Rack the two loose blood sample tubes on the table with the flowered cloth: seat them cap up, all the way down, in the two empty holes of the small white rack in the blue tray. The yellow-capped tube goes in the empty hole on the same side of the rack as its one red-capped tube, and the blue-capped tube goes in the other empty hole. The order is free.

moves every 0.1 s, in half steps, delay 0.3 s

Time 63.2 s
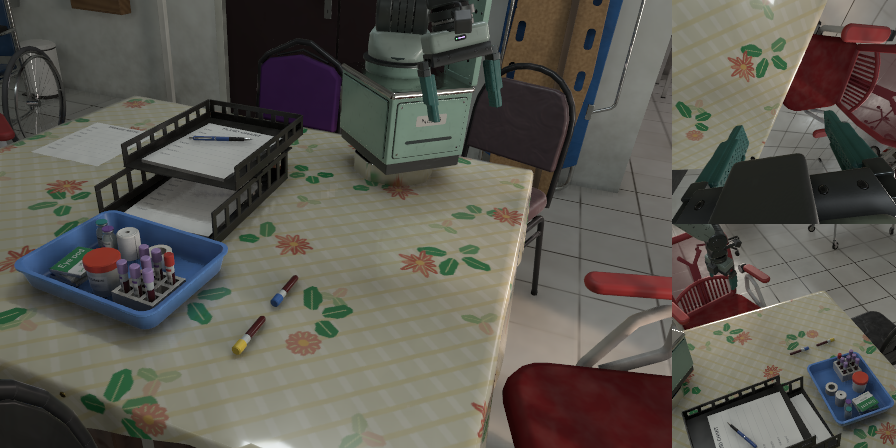C530 R555572468526595481595477520094e535463541

hold
R500500500493474505500
R500500500481432513500
R500500500473406519500
R500500500472398521500
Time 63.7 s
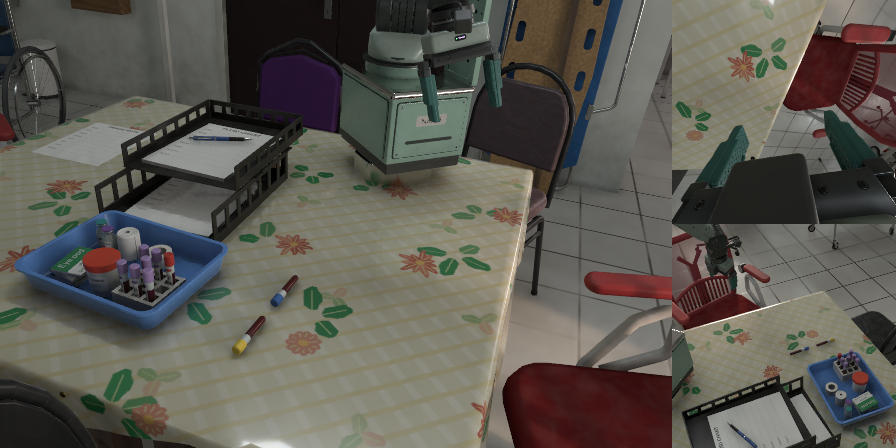C530 R555572468526595481595478521094e535463541

R500500500472398521500
R500500500472398521500
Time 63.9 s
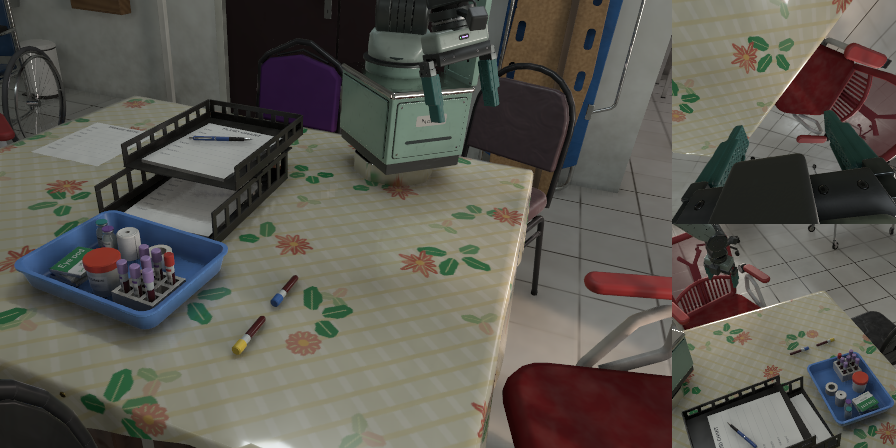C530 R555572468526595481585486551094e534463541

R490502496478418516500
R475504489490454512490
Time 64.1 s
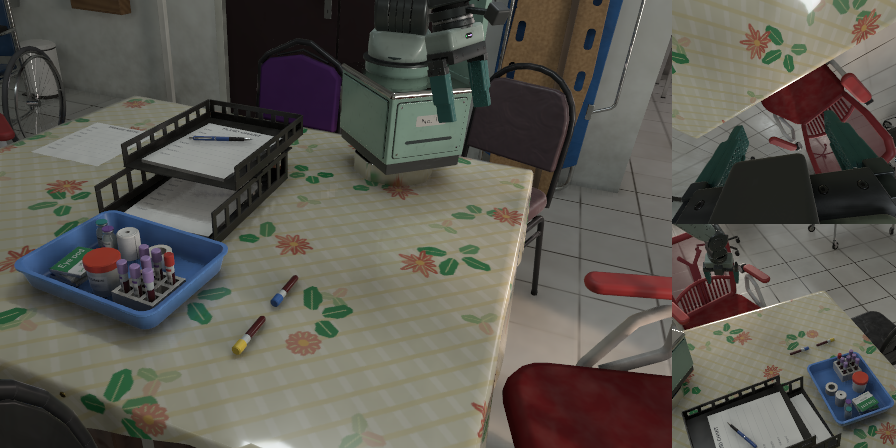C530 R555572468526595481561499579094e533463541

R456510481495472512500
R438520473495472515488
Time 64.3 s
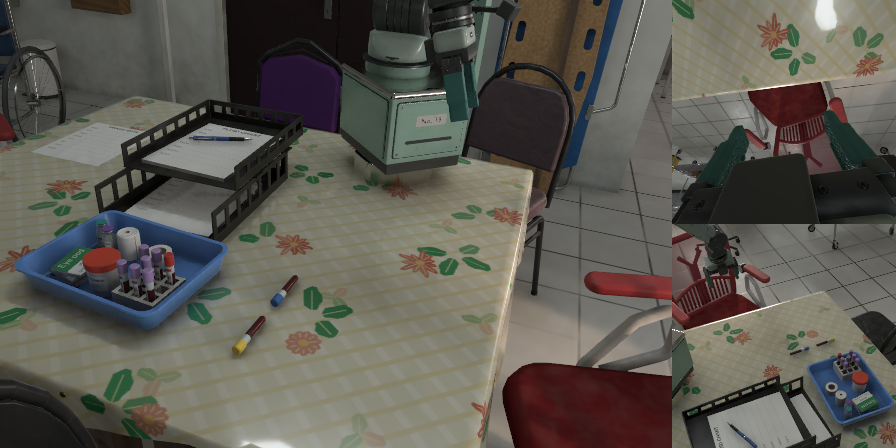C530 R555572468526595481529511595094e531464541

R428528470494470516500
R427534469496468517487
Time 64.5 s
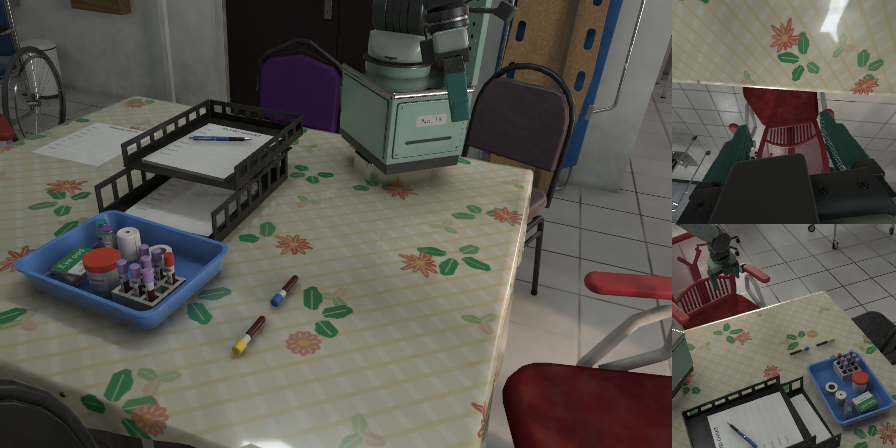C530 R552573467525595482514515598084e529464540

R433540471496468517500
R434546472496468517491
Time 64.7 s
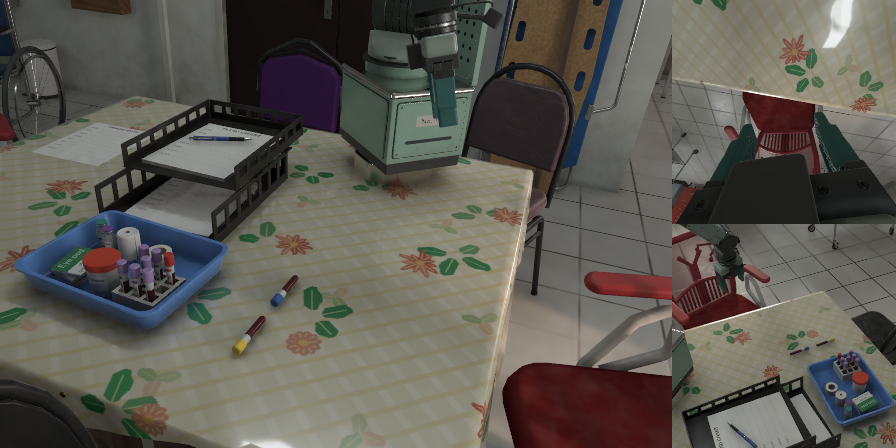C530 R545575464521596483503517599072e527466537

R436548474494468516500
R436552474494466516500
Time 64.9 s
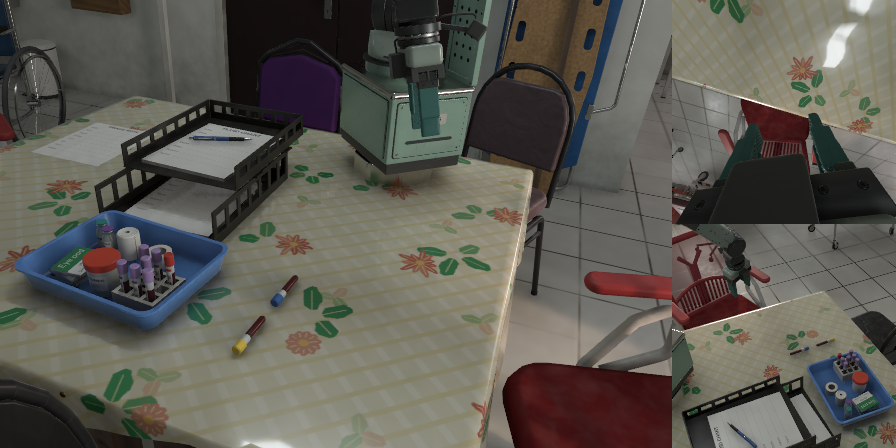C530 R537579460517597484490518598059e524468533

R440554475496466517500
R441556473494468519500
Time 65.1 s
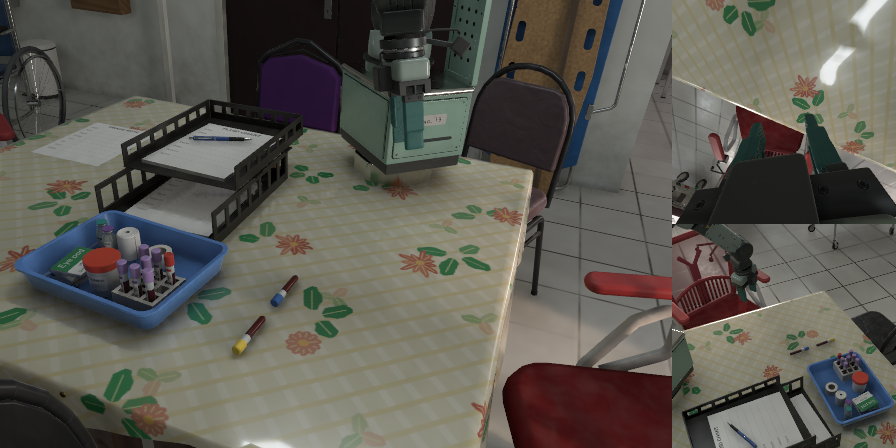C530 R530584458513598484477519595049e521471529

R443556474493468518500
R443558474493466518500
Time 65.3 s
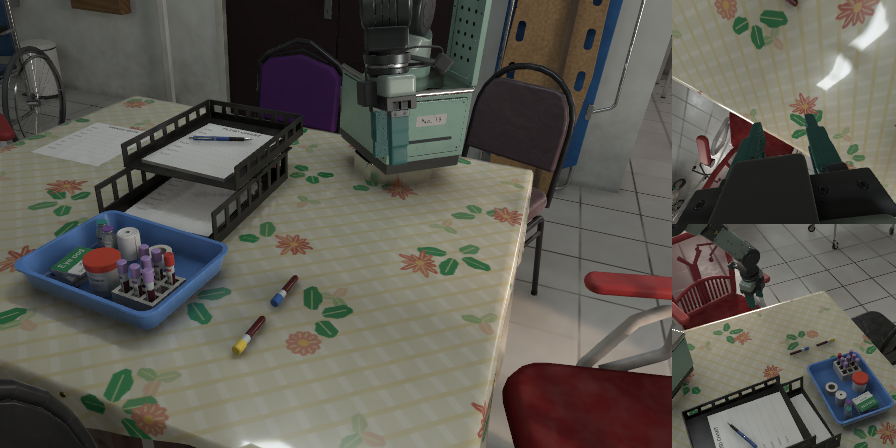C530 R523590455510598483464519591049e517475524

R444558476496468517500
R447560476496468517500
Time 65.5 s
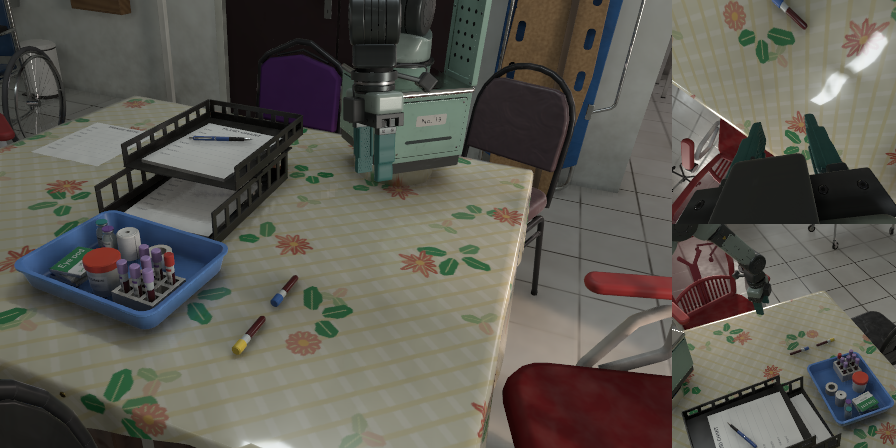C530 R517596452505598482452518586049e515479520

R450560475494468516500
R450562475494468516500
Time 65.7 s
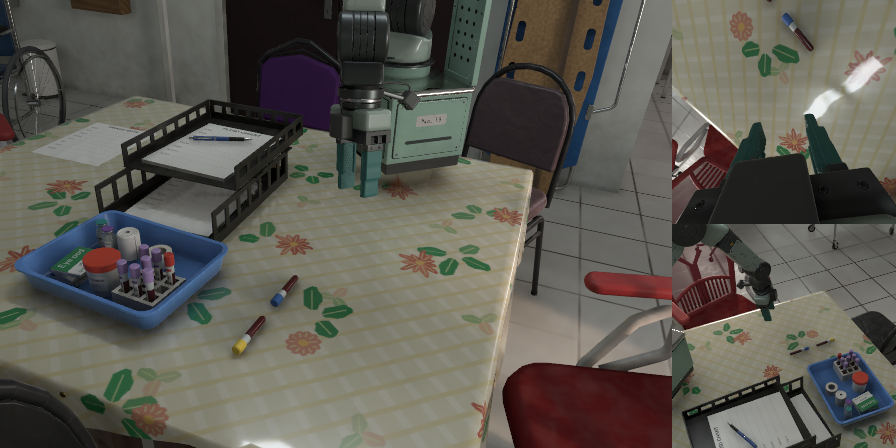C530 R511603449501598481440516578049e512483516

R449566477494466519500
R453566478494466519500
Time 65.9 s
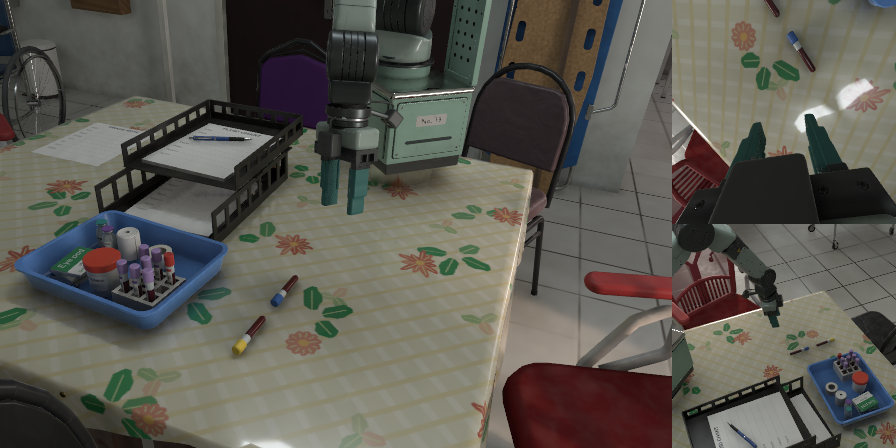C530 R505609447498598479430514571049e510488512

R455566479494468516500
R457568479494470516500
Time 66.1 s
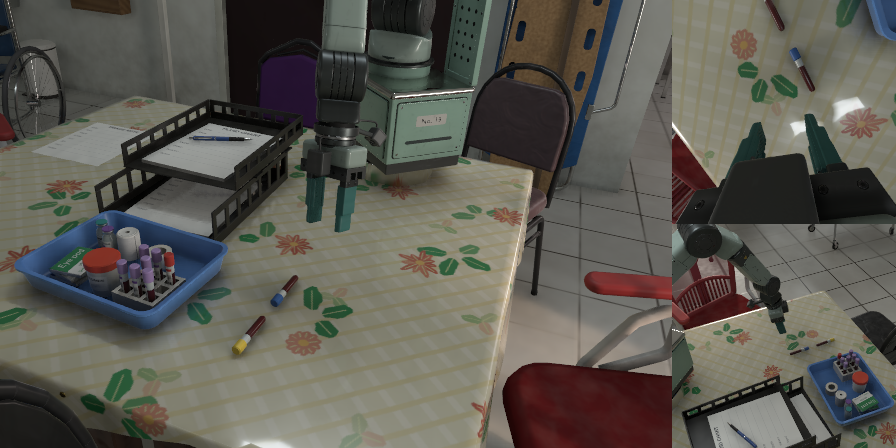C530 R500616444495597477421510561049e508493509

R465558483495476512500
R475544489496484507500
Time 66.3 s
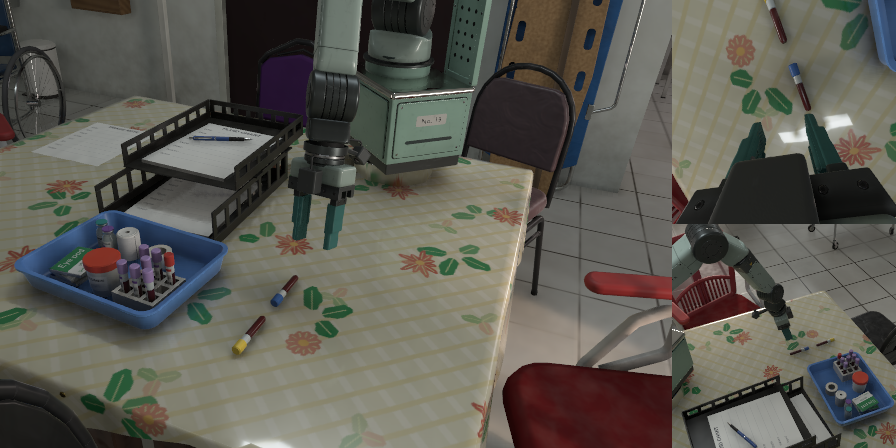C530 R495623442492596474414506550049e507499505

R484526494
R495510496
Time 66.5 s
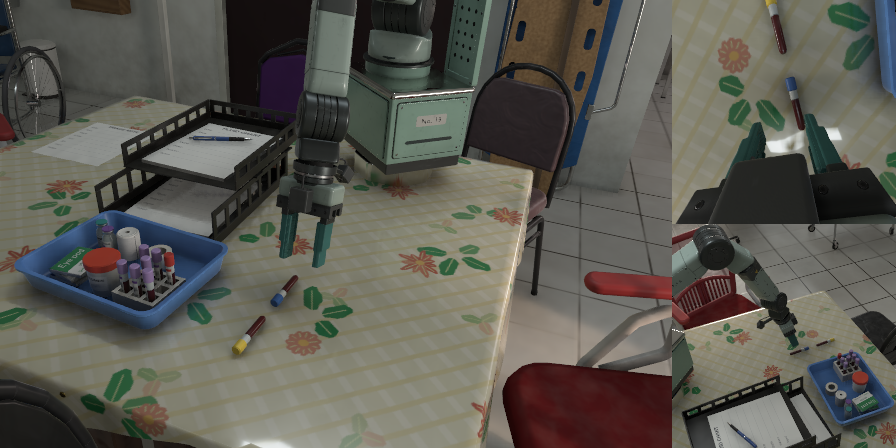C530 R491630440489595471409502541049e505505502

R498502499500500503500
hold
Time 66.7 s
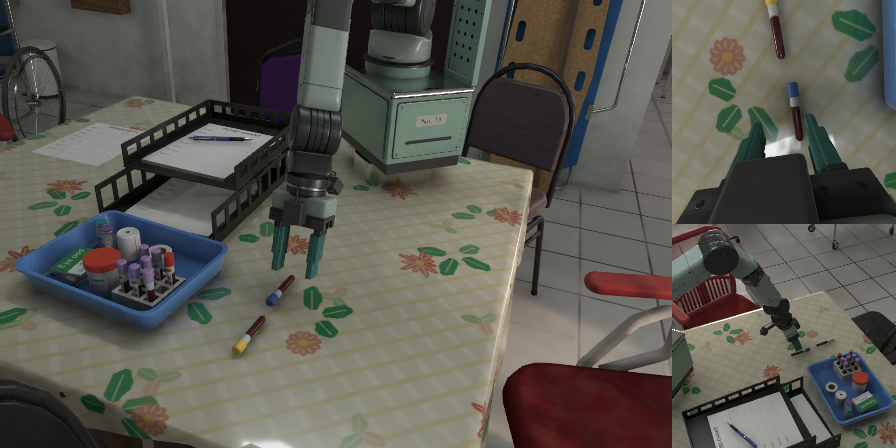C530 R488634439489595470407501536049e504510500

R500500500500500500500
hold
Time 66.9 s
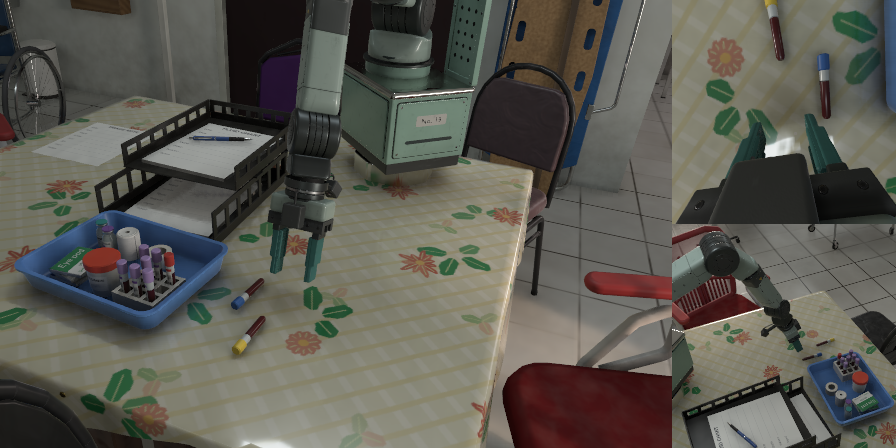C530 R488635438489595470407501536049e504511499

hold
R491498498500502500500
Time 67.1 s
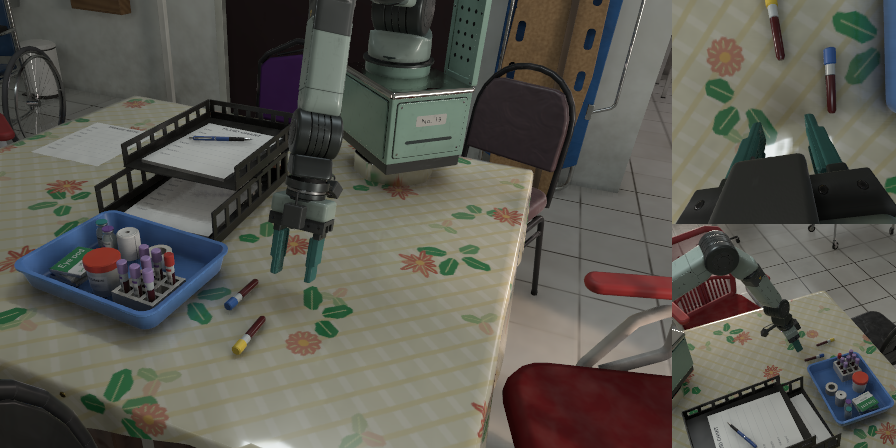C530 R488635438488595470407500536049e505511499

R473494495500504500500
R448492490499508502500
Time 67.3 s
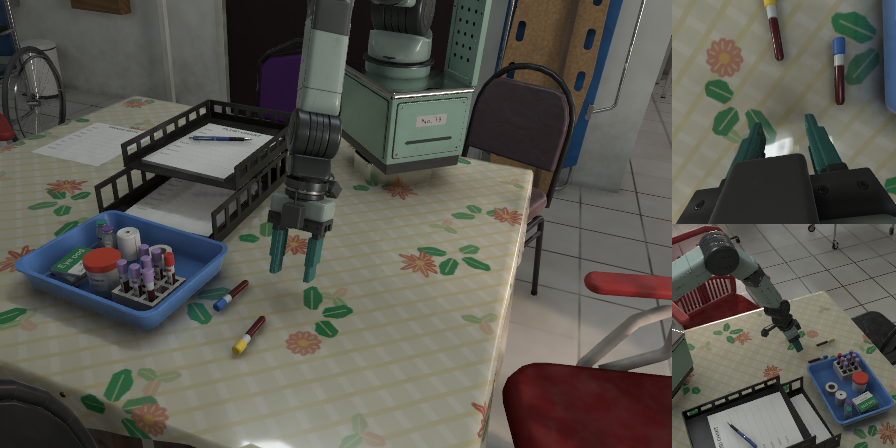C530 R487635438488595470407500536049e504511499

R427492487497510500500
R434498488497508500500
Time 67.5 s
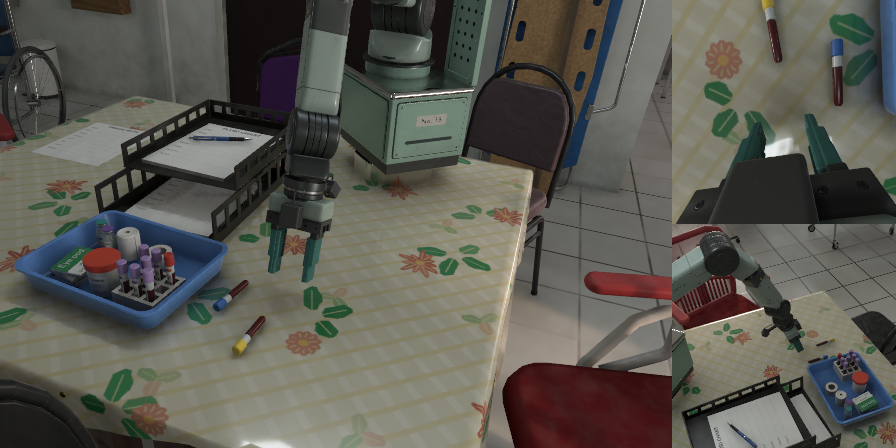C530 R486635438488595470407500537049e504511499

R450506491499508502500
R477510493
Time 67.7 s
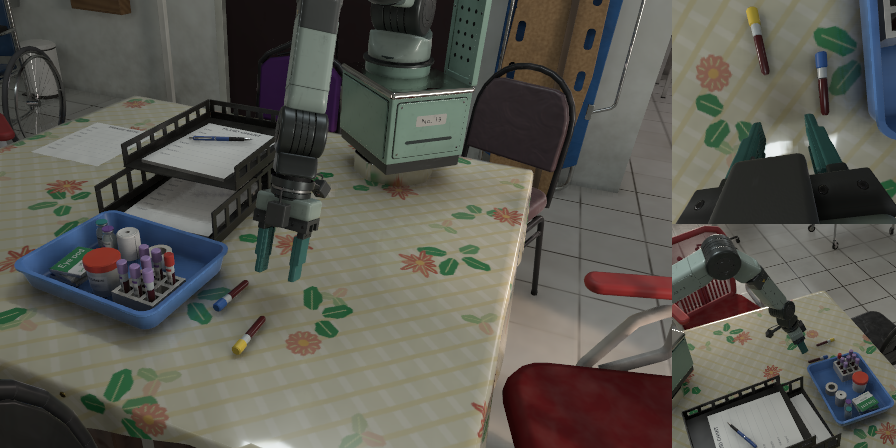C530 R480634437486594470408500540049e501512500

hold
hold
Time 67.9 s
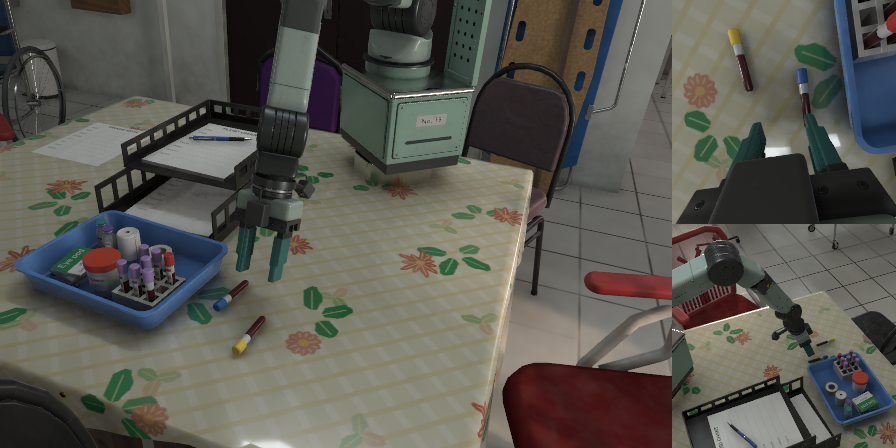C530 R473634435486594469409500543049e496514502

hold
R500502500
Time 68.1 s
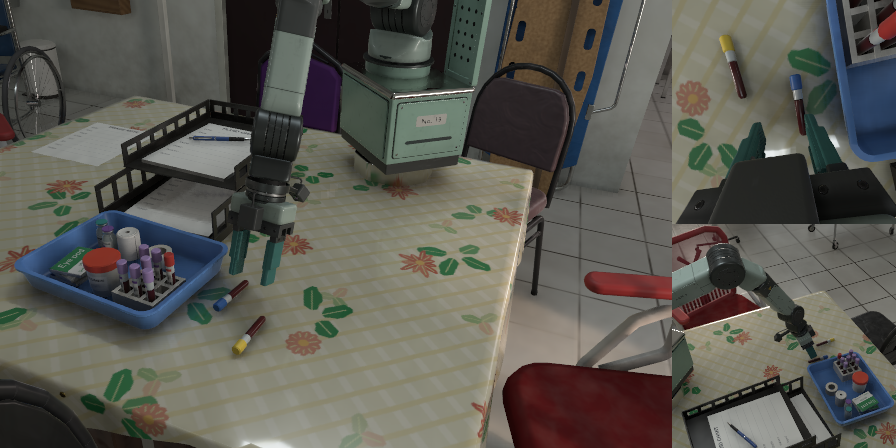C530 R471635435485594470410500544049e494516502

R500502500500498500500e489502506
R498500499501492498500e480506511
R496500499503484500508e473508513
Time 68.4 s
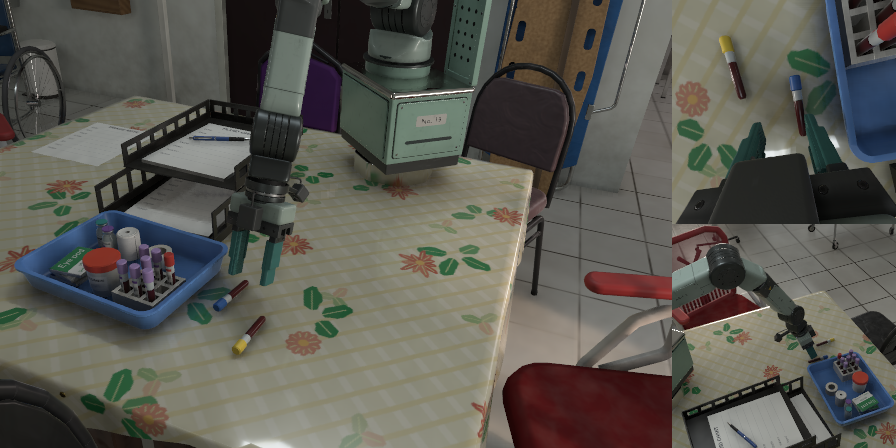C530 R471635435485594469410500544049e494516502

R494500498504476501500
R494498495506468500516
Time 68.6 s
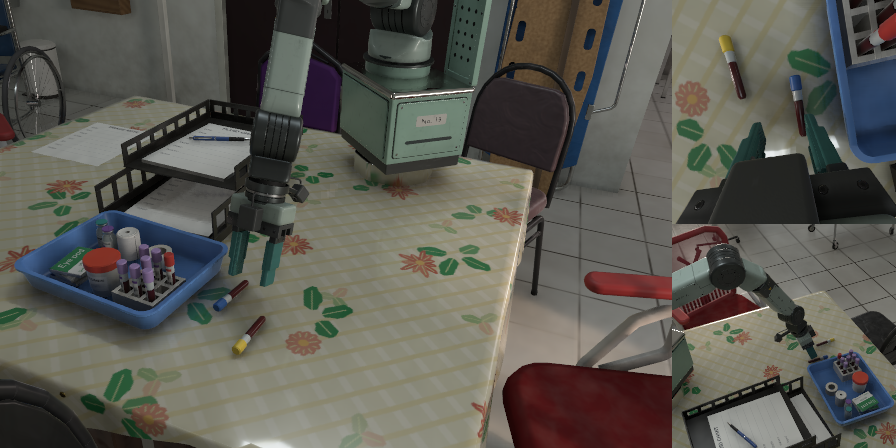C530 R471635435485594469410500543049e493516502

R492498493506464500500
R490498496506464500504
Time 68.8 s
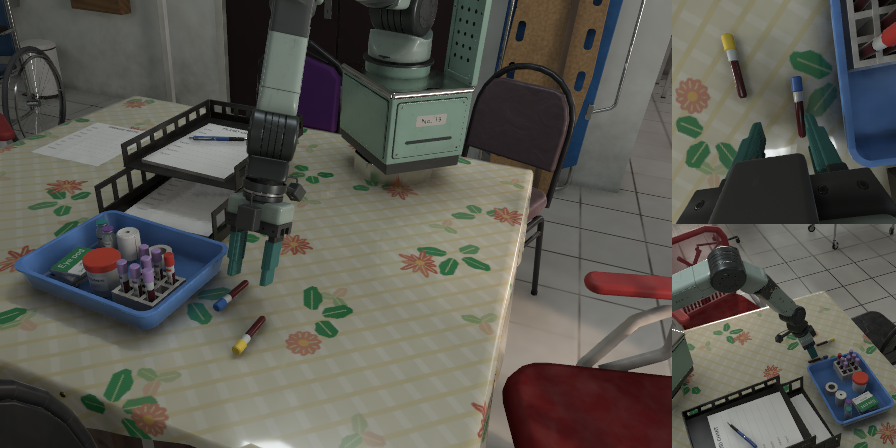C530 R471635435487594470408500538049e491517504

R491498495507464501500
R491498495507464501500
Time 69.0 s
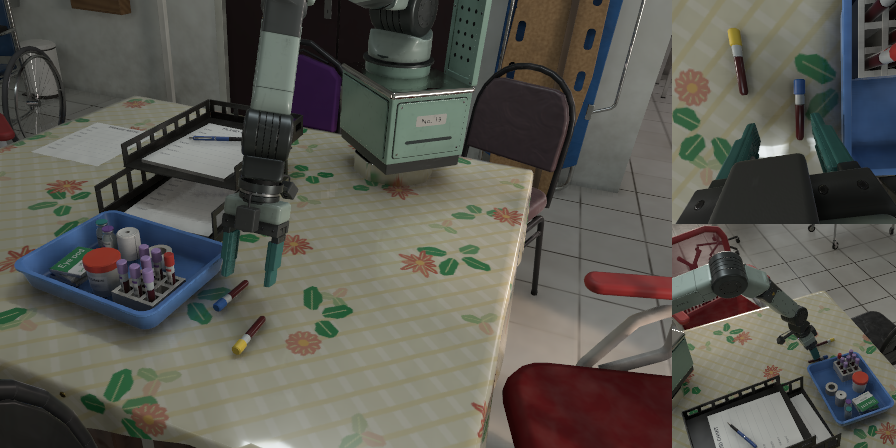C530 R470635434490595470404499527065e486519506

R491498495506464500500
R491500498507464498500
